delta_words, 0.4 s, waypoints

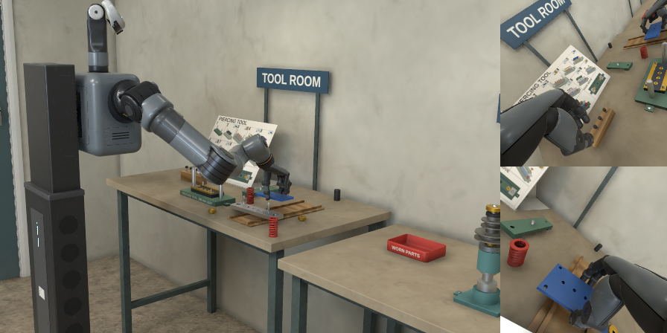R 98 524 2044, 3 100 2, 76 -3 65, 53, tips 16 11 124, 27 81 125, 6 81 124, -14 42 57. L -324 380 2488, 0 100 -1, -98 0 -21, 18, tips 17 -30 123, 25 -64 124, 6 -64 125, -13 -40 67. Base. Camera 1393, 0 20 98, 100 -1 0

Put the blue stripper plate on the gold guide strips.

R left 42 up 77 away 30 tipaway 0 close 15t506542489i498478496m500479494r500500500 L left 1 tipaway 0t500500500i499501500m500500500r500500499 B500500500
